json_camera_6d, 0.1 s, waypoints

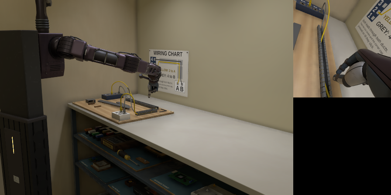R 21 -10 1840, -10 97 20, 6 -19 98, 0, tips 18 32 105, 17 46 106, 6 36 63, -8 34 55, -18 33 50. Base. Camera 1287, 0 -98 -20
{"arm": {"position": [0.021, -0.010, 1.840], "rotation": [-0.993, -0.110, 0.037, 0.058, -0.193, 0.979], "gripper": 0.000, "thumb": [0.018, 0.032, 0.105], "index": [0.017, 0.046, 0.106], "middle": [0.006, 0.036, 0.063], "ring": [-0.008, 0.034, 0.055], "little": [-0.018, 0.033, 0.050]}, "base": [0.000, 0.000, 0.000]}

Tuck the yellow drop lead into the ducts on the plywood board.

{"arm": {"position": [0.001, -0.014, 1.860], "rotation": [-0.969, -0.153, 0.194, 0.222, -0.196, 0.955], "gripper": 0.000, "thumb": [0.018, 0.032, 0.105], "index": [0.017, 0.046, 0.105], "middle": [0.006, 0.036, 0.062], "ring": [-0.008, 0.034, 0.055], "little": [-0.017, 0.033, 0.049]}, "base": [0.000, 0.000, 0.000]}
